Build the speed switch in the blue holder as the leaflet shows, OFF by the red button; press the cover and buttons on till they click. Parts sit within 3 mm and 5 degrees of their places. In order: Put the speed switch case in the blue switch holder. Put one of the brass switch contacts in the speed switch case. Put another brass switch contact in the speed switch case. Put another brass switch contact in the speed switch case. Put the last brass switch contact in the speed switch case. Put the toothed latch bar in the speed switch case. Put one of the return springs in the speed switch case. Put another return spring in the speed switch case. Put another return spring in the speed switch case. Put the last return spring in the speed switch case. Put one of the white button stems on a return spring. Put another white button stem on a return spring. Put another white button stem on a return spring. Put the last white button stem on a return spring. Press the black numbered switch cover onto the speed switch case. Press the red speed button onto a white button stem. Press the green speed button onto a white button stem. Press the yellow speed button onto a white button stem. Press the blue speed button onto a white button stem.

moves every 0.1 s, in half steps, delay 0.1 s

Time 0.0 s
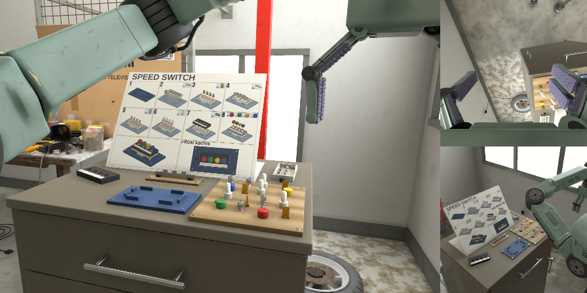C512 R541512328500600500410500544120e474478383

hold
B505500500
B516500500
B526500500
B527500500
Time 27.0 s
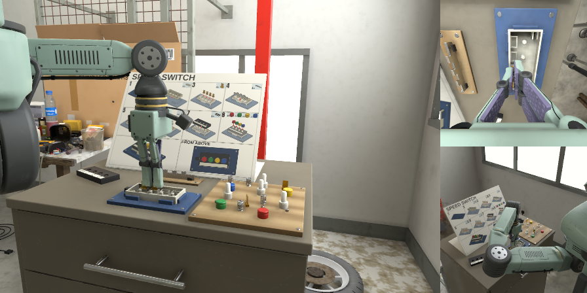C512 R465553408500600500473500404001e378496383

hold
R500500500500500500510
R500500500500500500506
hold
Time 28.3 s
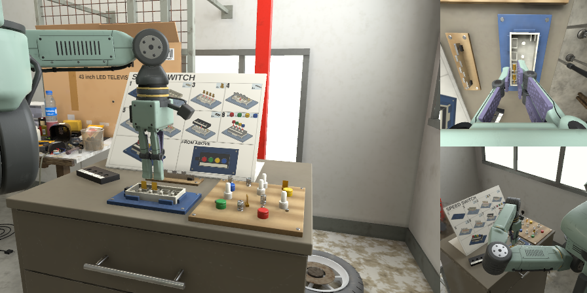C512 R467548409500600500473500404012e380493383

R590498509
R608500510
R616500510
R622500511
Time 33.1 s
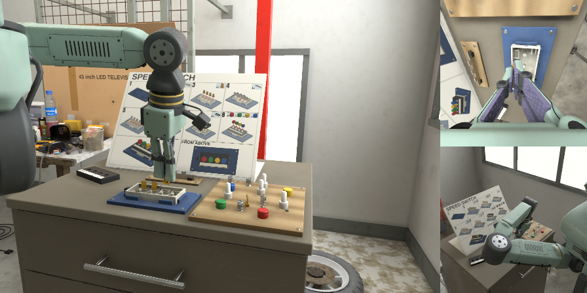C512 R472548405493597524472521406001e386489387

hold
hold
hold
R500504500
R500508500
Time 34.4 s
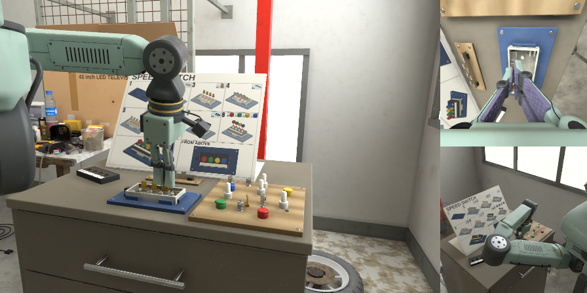C512 R472551405493597525472522407001e386490387

hold
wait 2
R500496500
R500494502
R500492502
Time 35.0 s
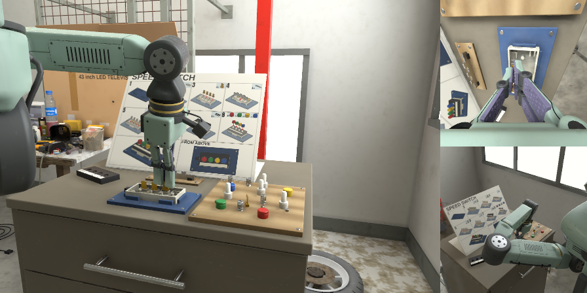C512 R472551405492597525472522407001e386490388

R500492500
R500494500
hold
hold
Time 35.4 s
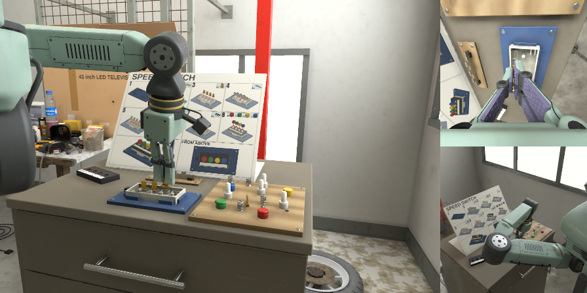C512 R472550405492597525472522407001e386489387

hold
R498504502
R496508501
R496508501
R498506500
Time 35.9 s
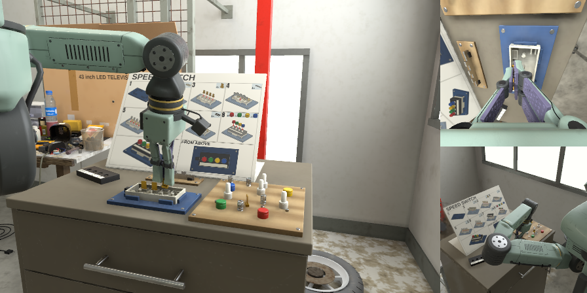C512 R471550405492597525472522407001e386490387

R502506498
R503506496498500500500
R502504498493500496500
R499502504487500495500
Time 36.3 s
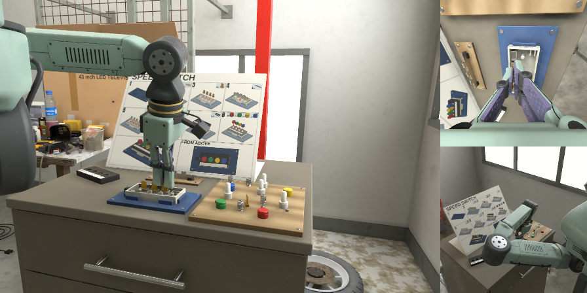C512 R471552405492597524472521407001e386490387

R499504506479500494500
R498504508477500493500
R498504508477500493500
R497504505479500494500
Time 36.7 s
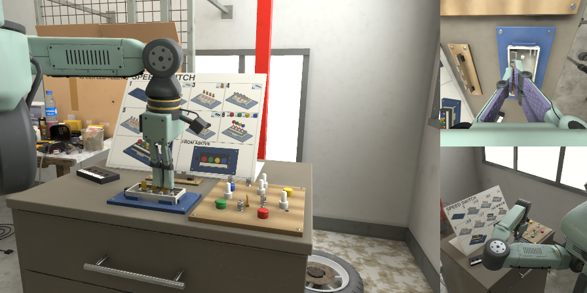C512 R471552406497599511472509404001e383495387

R497502504487500495500
hold
hold
R500500500500500500510
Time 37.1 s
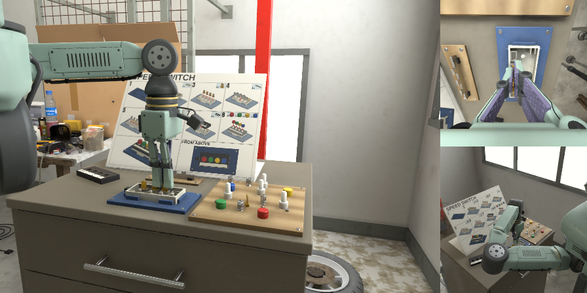C512 R471553407500600500473500404001e382499387

R500500500500500500506
hold
hold
hold
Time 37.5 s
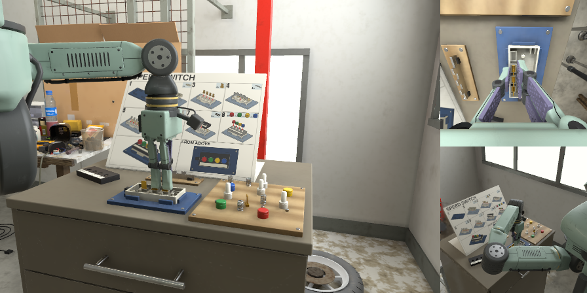C512 R471553407500600500473500404012e382499387

hold
R500492500
R502480500
R504466499500496500500
R507460497500490500500
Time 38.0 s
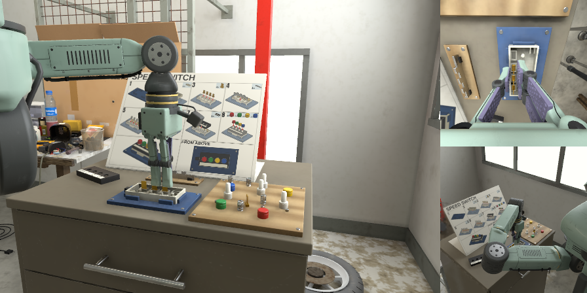C512 R471551407500600500473500404012e383498387

R518470493500476500500
R528484492500462500500
R542494486498446500500
R548498483500434500500
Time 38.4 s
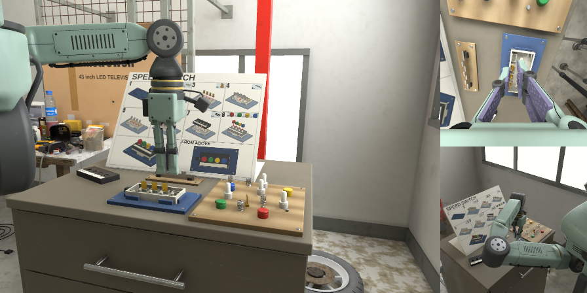C512 R474545406500600500486500401012e386492388

R551500482500430500500
R553500482500430500500e546484524
R555500483500428500500e549500529
R553502482500428500500e548496524
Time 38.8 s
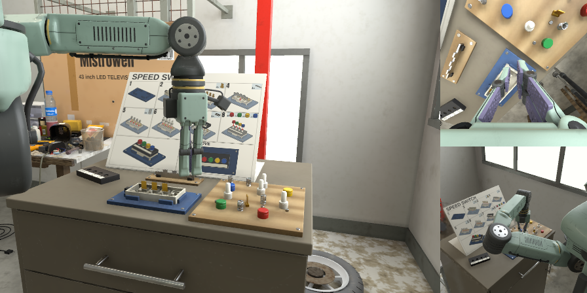C512 R486544402500600500540500409012e396485392

R553500482500428500500e548504526
R555498481500426498500e550498523
R555500481500428498500e551500521
R551500482500428500500e551502519
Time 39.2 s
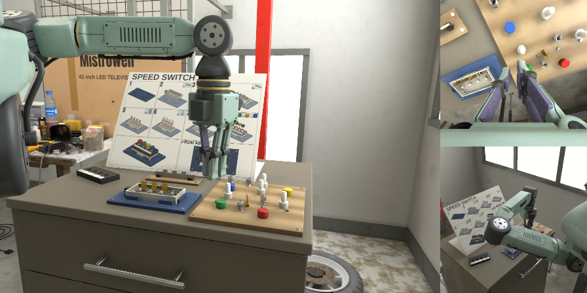C512 R498544397500600500582500443012e407485398

R551500482500430500500e552498515
R548500483500434500500e549510518
R540504486500446498500e540512514
R528510492500460498500e527500506
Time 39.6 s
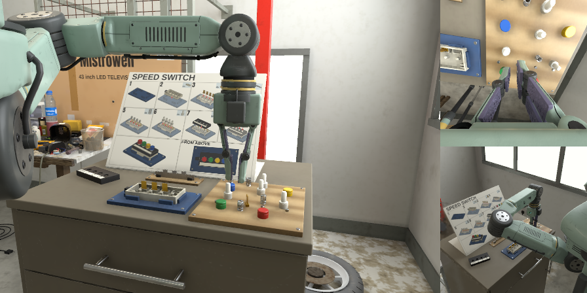C512 R509544393500600499600500492012e419486402

R515514495500476500500e518500504
R507514497500490500500
R502510498
hold
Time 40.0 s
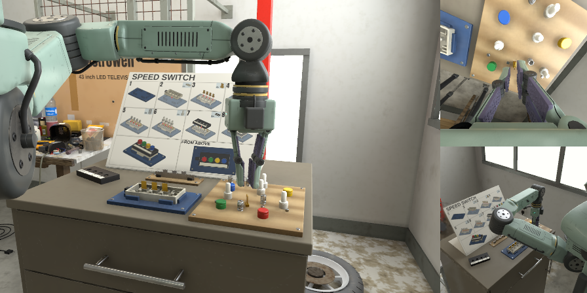C512 R513547392500600500599500512012e423486403

hold
hold
R502514500500504500500
R502528500502508500500
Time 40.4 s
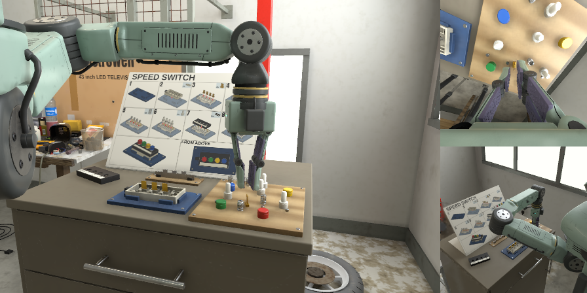C512 R513547392500600500599500512012e423486403

R502530500
R500520500500502500500
R500510498
R500504498
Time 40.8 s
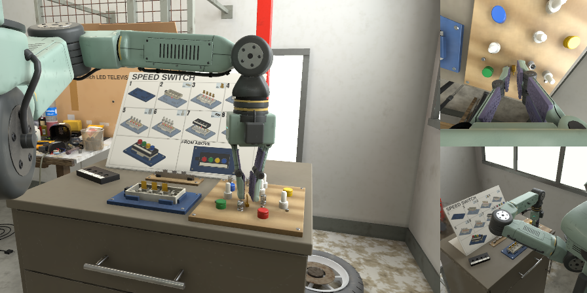C512 R513553392500600500600500509012e424489404

R500502500
hold
R500500500500500500488
R500500500
hold
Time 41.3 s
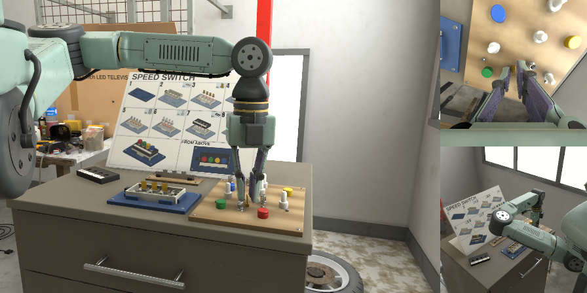C512 R513553392500600500600500509012e424489404

hold
hold
hold
hold
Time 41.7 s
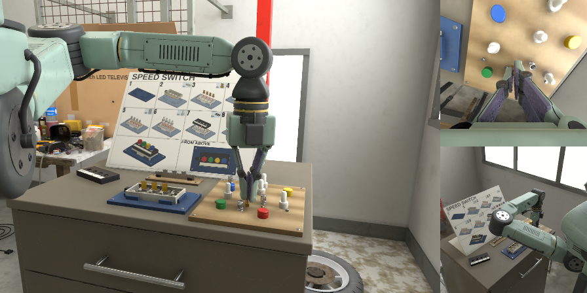C512 R513553392500600500600500509001e424489404

hold
hold
hold
R500490500500502500500
R498478502500504500500
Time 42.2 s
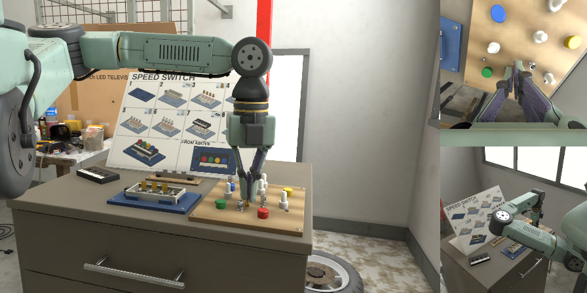C512 R513553392500600500600500509001e424489404

R489466502498516502500
R480462506497530504500
R469472510497546505500
R461486512498560508500
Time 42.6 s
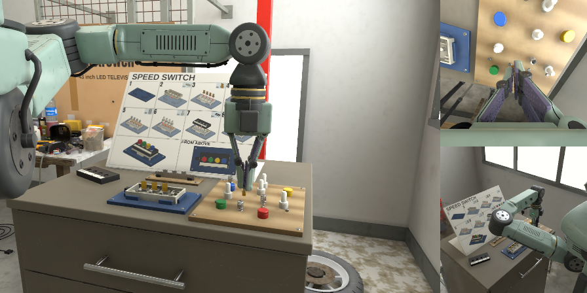C512 R512548392499600499600501499001e422487403

R454494513498568510500
R452498515498570512500e477524501
R452500515500572510500
R452502515502574511500e471496490
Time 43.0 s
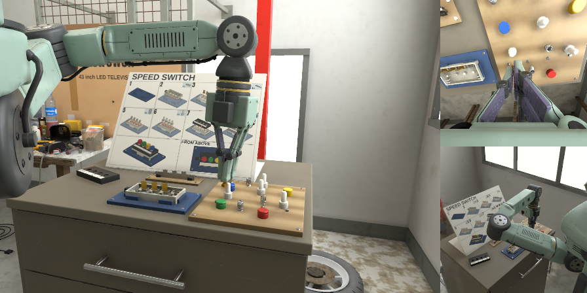C512 R502545395492600500586507449001e416491403

R452500515504574511500e467474481
R452500515504574511500e463484482
R452500515504574509500e458506485
R454500515507574508500e452512484
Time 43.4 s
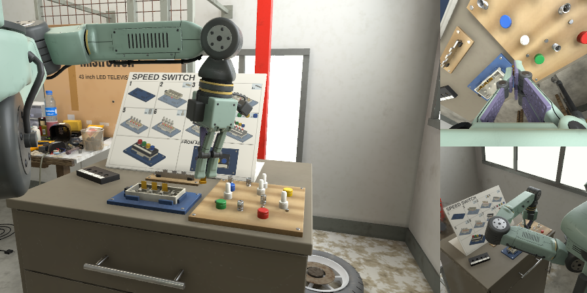C512 R492545398487599507551513415001e409489400

R454500515507572508500e445486470
R456502513507568508500e446484466
R467510512505554505500
R476518509504540501500
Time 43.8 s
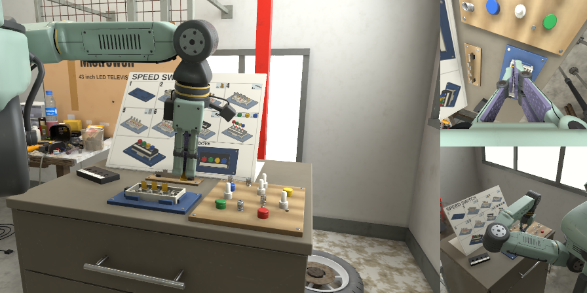C512 R482545402489598519498519402001e397488394

R485522505504524501500
R494518501502512500500
R500510500
hold
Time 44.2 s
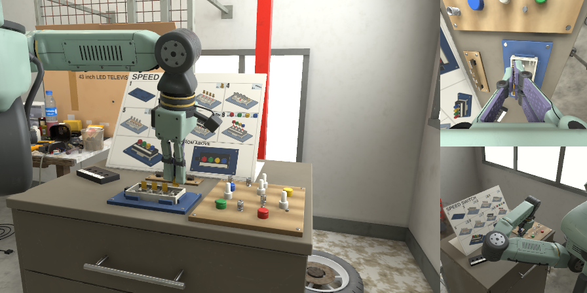C512 R477549403493597525472522406001e391493392

hold
hold
R500502500
R498508500
R498510500
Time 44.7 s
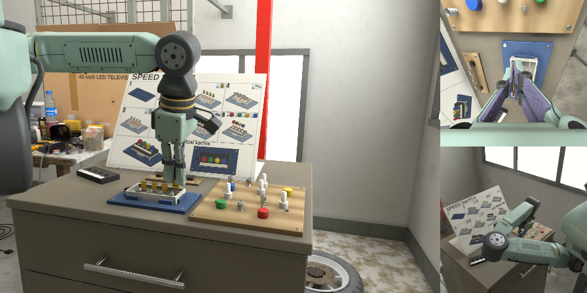C512 R477550403493597524472522407001e391493392

R500508500
R502506498
R503506496
R501504496496500499500
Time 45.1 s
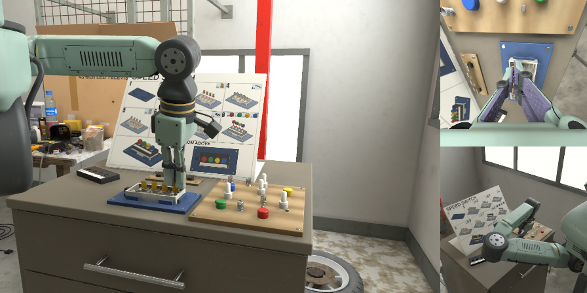C512 R478552403493597525472522407001e391494392

R500504500490500498500
R499504506483500494500
R498504508479500494500
R498504508477500493500
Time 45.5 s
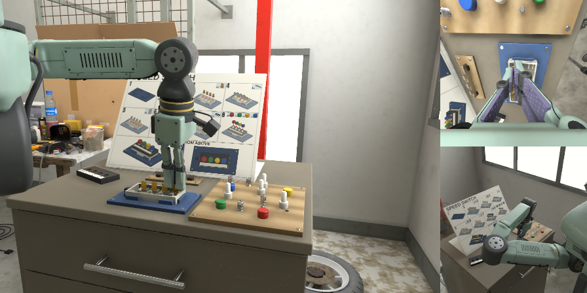C512 R477552404496599515472513405001e390496392

R498504508477500493500
R499502506481500494500
hold
hold
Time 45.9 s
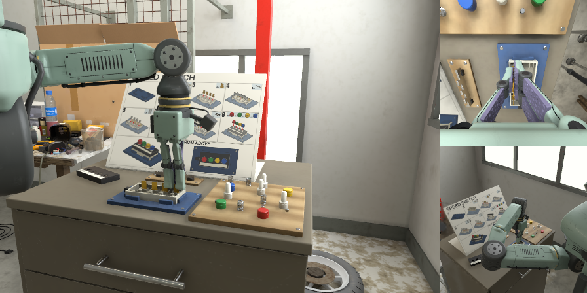C512 R477553405500600501472501404001e388502392

hold
R500500500500500500510
R500500500500500500506
hold
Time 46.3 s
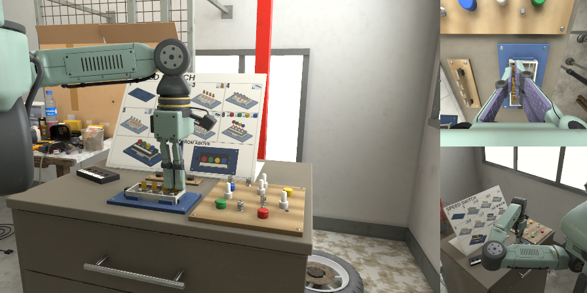C512 R477553405500600500472500404007e388502392

hold
hold
hold
R498492500
R498480502
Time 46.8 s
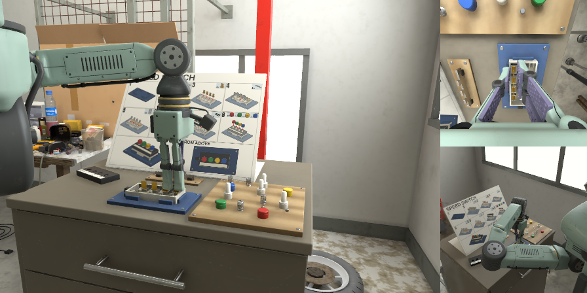C512 R477553405500600500472500404012e388502392

R498464508
R498454518500500500507
R493462543
R490480569e505474497
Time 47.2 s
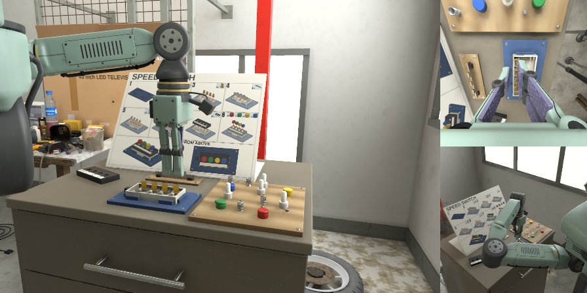C512 R476545408500600500472500404015e388499392

R485492593e511468498
R483498603
R485510591
R490522567
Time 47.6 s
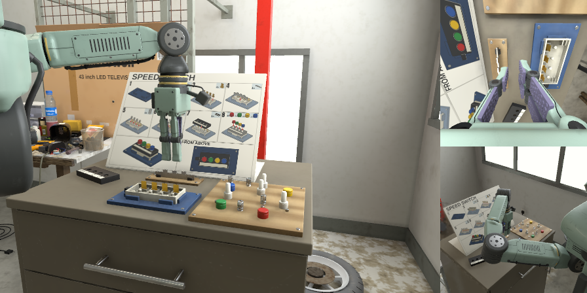C512 R473543428500600499472499404019e390495392

R493524542
R496520520
R499512504
R500504500502498500500
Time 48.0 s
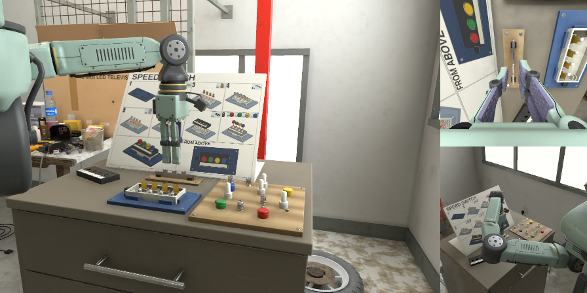C512 R472548436500600499472500404019e392497394

hold
hold
R500518500
R500532500500502500500
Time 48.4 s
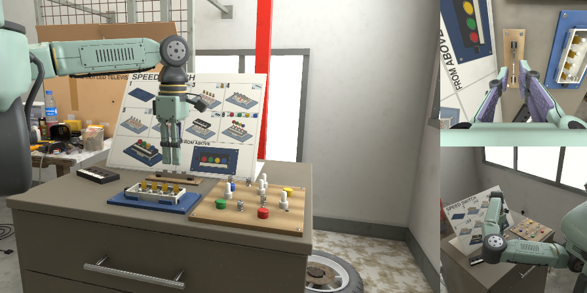C512 R472548436500600500473500404019e392498394

R500532500
R500522500
R500512500
hold
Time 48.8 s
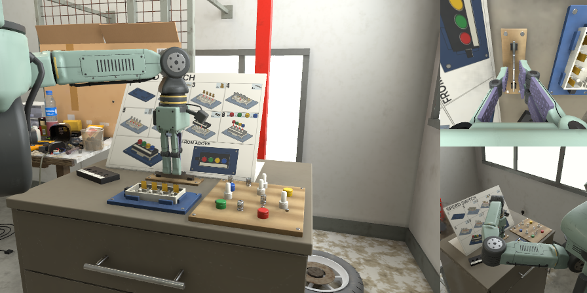C512 R472554436500600500472500404019e392501395

hold
R500500500500500500481
hold
hold
hold
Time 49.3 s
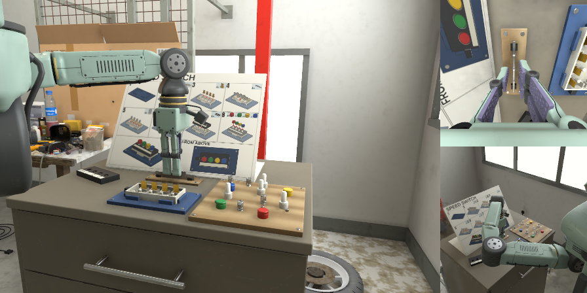C512 R472554436500600500472500404016e392501395

hold
hold
hold
hold
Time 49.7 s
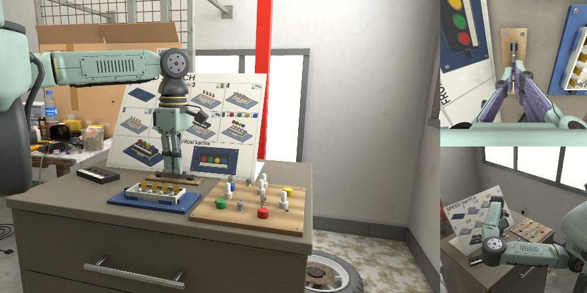C512 R472555436500600500472500404004e392501395

hold
hold
R500492500
R500482500
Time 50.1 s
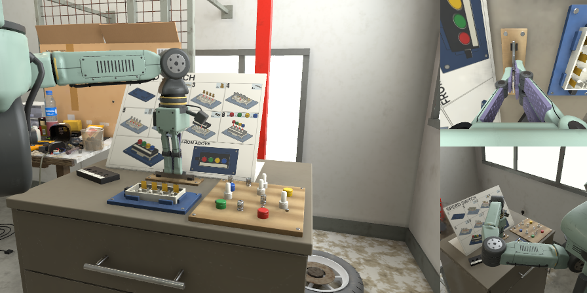C512 R472555436500600500472500404003e392501395

R499468496
R498458489498500502500
R496460471495500503500
R492470449491500502500
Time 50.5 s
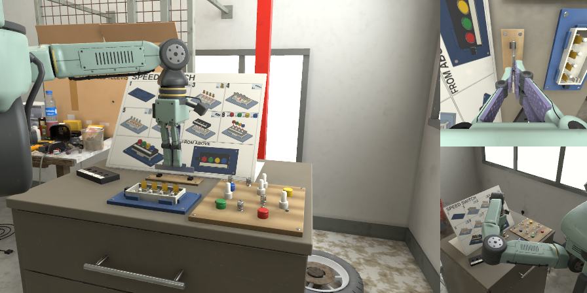C512 R472548435500600500472500404003e392498394

R487484426487500503500
R484496409483500505500
R484500401483500505500
R483502405483500505500e477470473
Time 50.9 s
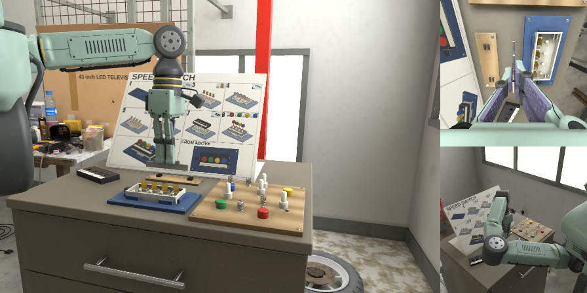C512 R469544420497600492472491404003e388495391

R487512424485498505500e483466476
R491520445487498503500
R496522471
R499518487
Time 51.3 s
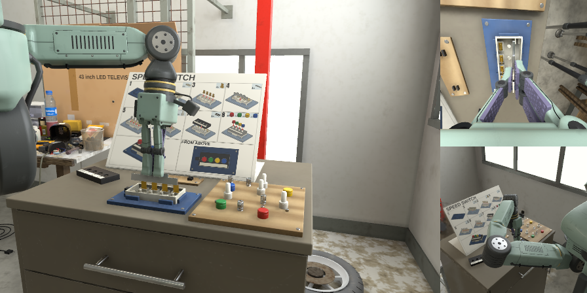C512 R466546403494598482473481406003e384491386

R499510496
hold
hold
hold
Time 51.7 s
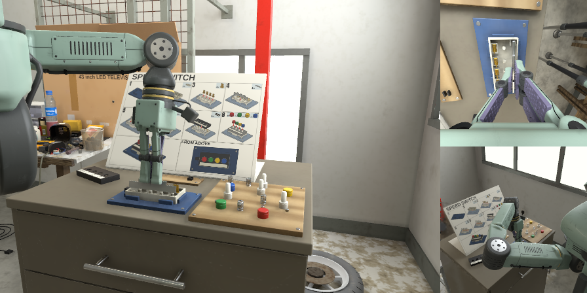C512 R466549401494598480473480406003e383492386

R500502500
R500506500
R500508500
R500508500
R500506500
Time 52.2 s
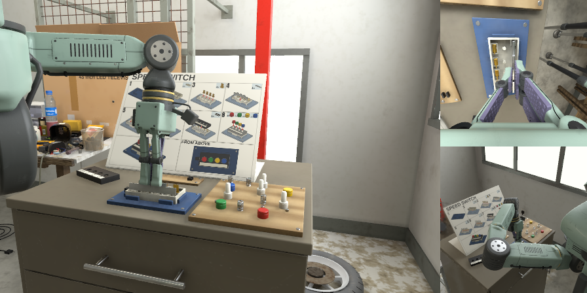C512 R466550401494598480473480406003e383493386

R500504502
hold
R502502502
hold
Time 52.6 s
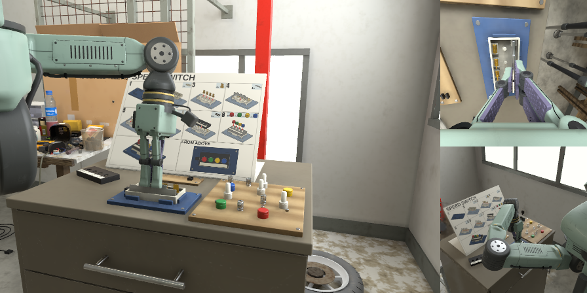C512 R466551401494598480473480406003e383493386

R500502500507500497500
R498504498513500497500
R499506496517500495500
R499506496520500494500
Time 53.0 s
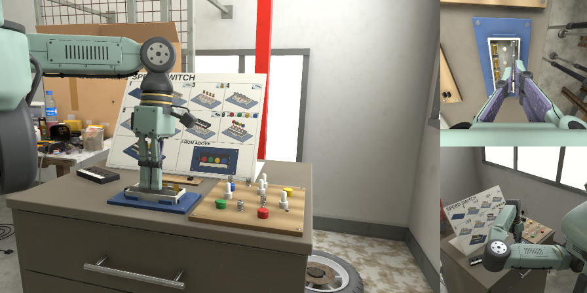C512 R466552401496599487473486405003e382493385

R499506496522500494500
R499506496515500495500
R498504498507500497500
R500500500
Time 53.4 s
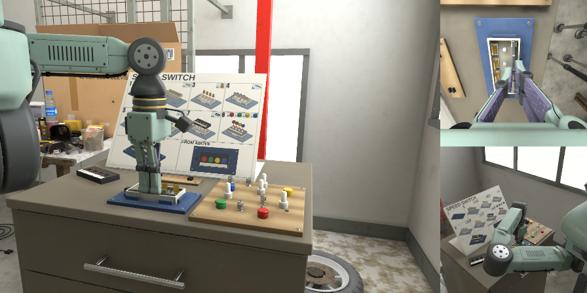C512 R466553400500600500472500404003e377493381

hold
hold
R500500500500500500513
hold
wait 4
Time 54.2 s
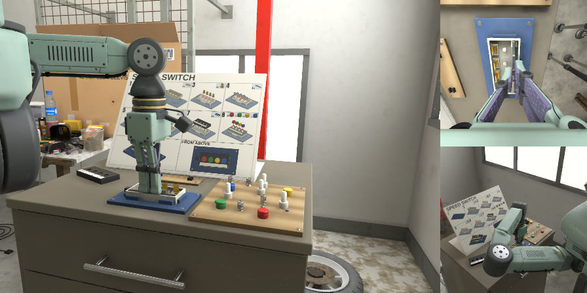C512 R466553400500600500472500404004e377493381

hold
hold
hold
hold
R500492500
